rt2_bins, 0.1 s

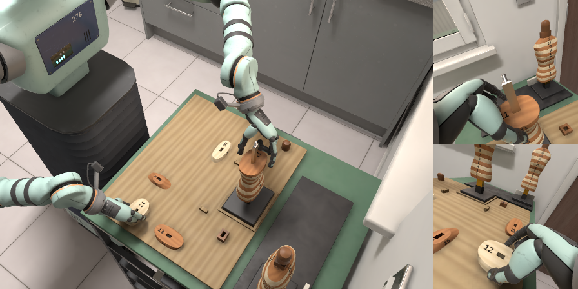R 422 -200 33, 2 45 -89, 100 -5 0, 30, tips 13 10 105, 12 68 105, 6 36 58. L 656 15 223, 4 -45 -89, -100 -10 0, 44, tips 13 0 105, 12 -78 105, 6 -37 62. Base. Camera 856 -448 983, -32 48 -82, 83 55 -1

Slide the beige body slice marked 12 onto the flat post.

0 134 132 140 128 128 128 207 128 128 128 128 128 128 128 128 128 124 139 128 128 128 128 114 128 128 128 128 128 128 128 128 128 128 128 128
